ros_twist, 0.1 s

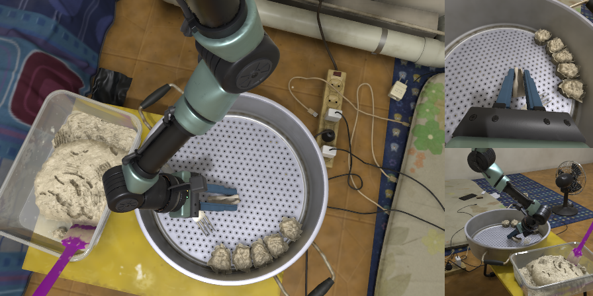R 182 122 276, -16 71 -68, 98 22 0, 21. Camera 277 117 1088, -24 -4 -97, -21 98 1

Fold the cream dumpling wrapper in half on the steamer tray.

twist: {linear: {x: 0.000, y: 0.000, z: 0.000}, angular: {x: 0.00, y: 0.00, z: 0.00}}
gripper: {position: 0.047}
